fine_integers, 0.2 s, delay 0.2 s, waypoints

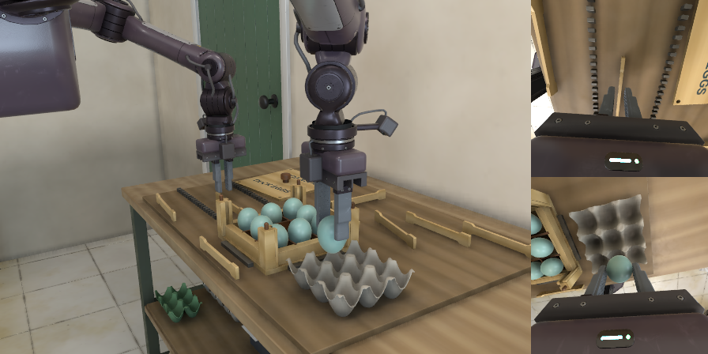R 417 -301 139, 0 0 -100, -16 -99 0, 44. L 485 199 65, 0 0 -100, 100 -6 0, 16. Base. Camera -20 -838 416, 50 82 -28, 85 -52 -3
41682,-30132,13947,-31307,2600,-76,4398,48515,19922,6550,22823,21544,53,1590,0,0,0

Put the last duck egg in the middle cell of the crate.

44378,-20046,13947,-30592,7031,-57,3618,48637,19909,6553,22940,21474,38,1590,23,16,3
